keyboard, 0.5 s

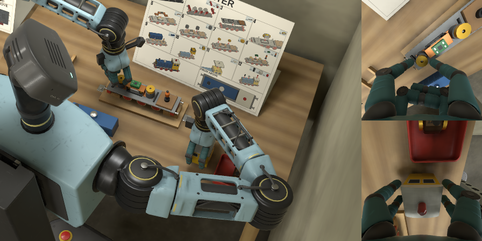R 139 1420 815, 0 100 0, -37 0 -93, 78, tips 18 -47 131, 19 47 131, -19 47 131, -19 -47 131. L -107 1359 1003, 0 100 0, 50 0 -87, 29, tips 19 22 131, 19 -23 131, -19 19 81, -19 -12 104. Base. Camera 1459, 5 84 54, 100 -6 0

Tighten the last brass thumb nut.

L> d18 r1 s5 q59
